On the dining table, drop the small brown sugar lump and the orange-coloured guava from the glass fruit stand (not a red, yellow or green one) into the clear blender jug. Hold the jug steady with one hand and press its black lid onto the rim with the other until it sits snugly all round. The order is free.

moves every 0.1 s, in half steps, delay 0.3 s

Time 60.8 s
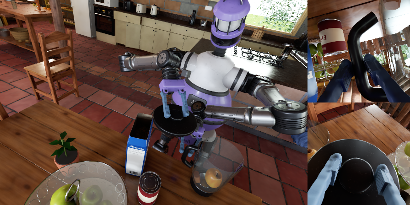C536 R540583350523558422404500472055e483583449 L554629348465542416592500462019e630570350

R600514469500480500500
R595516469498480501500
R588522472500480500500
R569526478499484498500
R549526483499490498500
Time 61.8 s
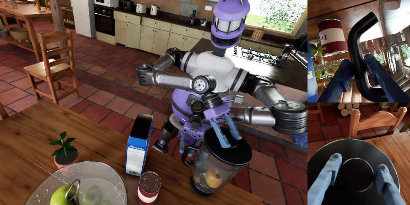C536 R583593336546558433418500443055e506586429 L554629348465542416592500462019e630570350

hold
R500500500
R500504500
R500512500
R500520500
R500524500
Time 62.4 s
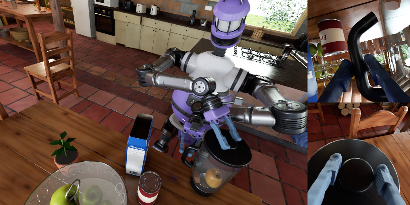C536 R583594335546558433418500443055e506586429 L554629348465542416592500462019e630570350

R500524500
R498522501
R499520503
R501520502
R500518500
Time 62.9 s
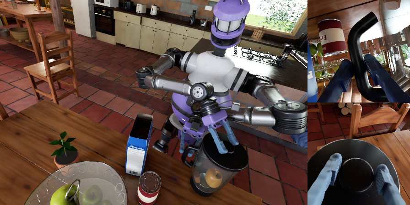C536 R583600335546558433418500443055e505589429 L554629348465542416592500462019e630570350

R500524500500500500500
R500532500 L500500500
R500534500
R500540500
R500542500
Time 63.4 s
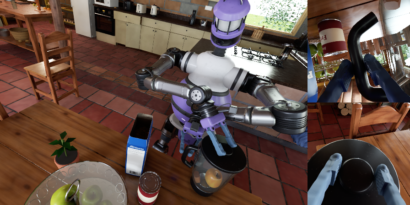C536 R583602336547556432418500443055e505592430 L554629348465542416592500462019e630570350

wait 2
R499546498
R499550498
R500552500
R500554500
R499556498
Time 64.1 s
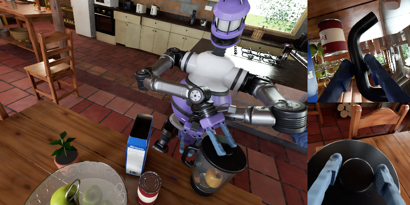C536 R583602336547554431417500444055e504593430 L554629348465542416592500461019e630570350

R499554498
R499542498
R500530500
R500516500
R500506500508500503522 L500500500500498500521
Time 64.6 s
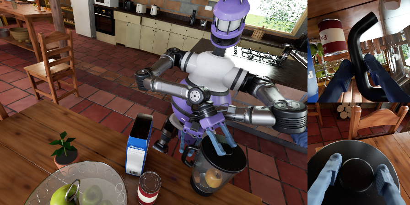C536 R583602336547554430417500444055e504593430 L554629348465542416592500461019e630570350

R500502500505500502500
hold
L499500498500500500500
hold
hold
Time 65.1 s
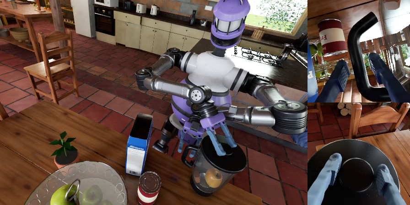C536 R583603336546557432417500444074e505592430 L554629348465542416592500462040e630570350

L501500502
R498494501 L503498507
R495484504 L505496513
R492468512 L509488522
R488456518 L512482534e486472508
R481446527 L516478543e477456516
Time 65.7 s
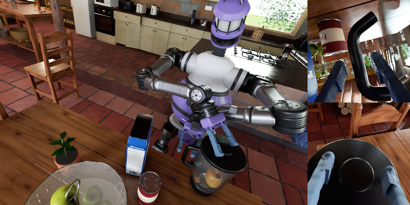C536 R583602336546557432417500444077e505591430 L554629349465542416592500462040e630569350

R472440538 L519474546e474452522
R472442542 L519470546e476444525
R472446538 L518468542e478438529
R479464528 L514476533e483458522
R488478518 L509486520
